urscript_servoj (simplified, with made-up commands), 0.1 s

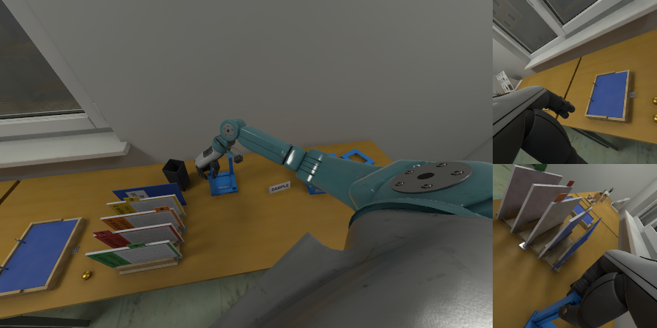R joints 44 32 -34 77 70 -69 -45, 543 -211 123, 1 0 -100, 47 88 1, 4, tips 16 33 124, 16 58 126, 7 45 63. L joints 20 42 5 129 31 -105 35, 438 374 273, 0 0 -100, -95 -31 0, 96, tips 15 12 123, 21 -106 124, 4 -106 125. Torso joints 339. Base. Head -39 47. Camera 119 -50 655, 53 -43 -73, -63 -78 0
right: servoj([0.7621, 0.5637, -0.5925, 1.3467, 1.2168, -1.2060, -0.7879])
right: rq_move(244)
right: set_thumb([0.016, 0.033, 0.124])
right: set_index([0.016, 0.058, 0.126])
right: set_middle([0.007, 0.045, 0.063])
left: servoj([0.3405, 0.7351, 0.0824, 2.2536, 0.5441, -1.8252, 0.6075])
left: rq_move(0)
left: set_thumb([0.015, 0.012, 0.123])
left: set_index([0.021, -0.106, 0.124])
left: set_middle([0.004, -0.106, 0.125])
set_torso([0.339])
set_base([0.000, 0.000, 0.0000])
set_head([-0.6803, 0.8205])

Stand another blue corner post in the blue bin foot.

right: servoj([0.7573, 0.5592, -0.5937, 1.3350, 1.2154, -1.1967, -0.7982])
right: rq_move(255)
right: set_thumb([0.017, 0.042, 0.121])
right: set_index([0.018, 0.048, 0.122])
set_base([0.000, 0.000, -0.0004])
set_head([-0.6785, 0.8207])
